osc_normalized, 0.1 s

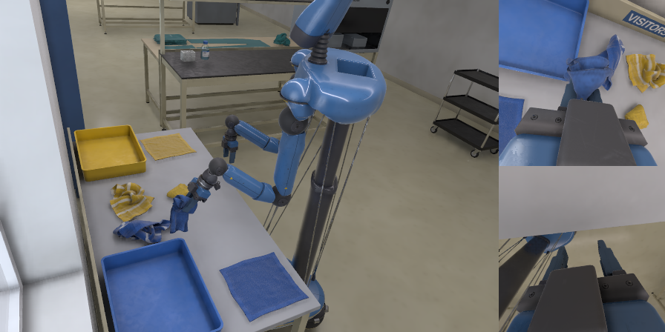R 395 -204 973, 0 0 -100, 66 -75 0, 59. L 451 378 1063, 50 29 -82, 64 -76 11, 21. Base. Camera 77 1511 2045, 10 -84 -54, -98 -18 11

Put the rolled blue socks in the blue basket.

[0.000, 0.000, 0.000, 0.000, 0.000, 0.000, -0.27, 0.004, 0.081, 0.003, -0.040, -0.050, 0.083, 0.61, 0.000, 0.000, 0.000]
